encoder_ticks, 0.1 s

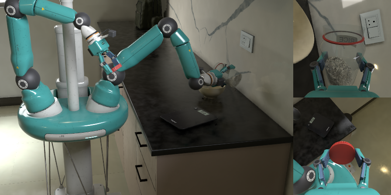R joints -66 14 111 -19 39 -159, 283 174 276, 31 50 -81, 82 -57 -4, 70. L joints 72 23 116 -136 76 55, 79 780 146, -43 90 -3, 22 14 97, 79. Torso joints 509. Camera 1849 2 770, -91 18 -37, 19 98 0
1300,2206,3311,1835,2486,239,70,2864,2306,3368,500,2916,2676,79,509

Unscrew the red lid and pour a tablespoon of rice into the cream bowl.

1300,2206,3311,1835,2486,239,61,2869,2308,3363,492,2913,2768,73,509
